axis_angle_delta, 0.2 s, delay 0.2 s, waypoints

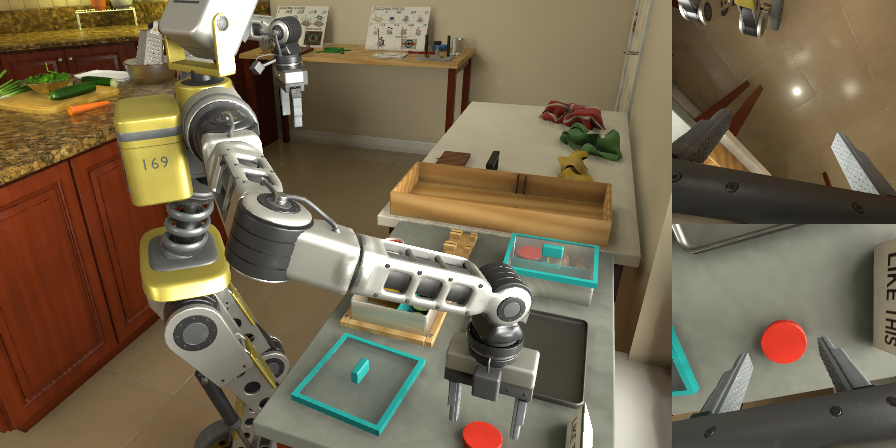R 307 -589 43, -1 0 -100, 74 -67 0, 72. L 274 296 250, 0 0 -100, 0 100 0, 110. Base. Camera -46 -1061 637, 27 85 -45, 95 -32 -4

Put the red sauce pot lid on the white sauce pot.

right position: 0.0 0.0 -1.9; rotation: -0.34 -0.79 0.51 0.5
left position: 0.1 0.0 0.0
base: 0.1 0.0 0.0
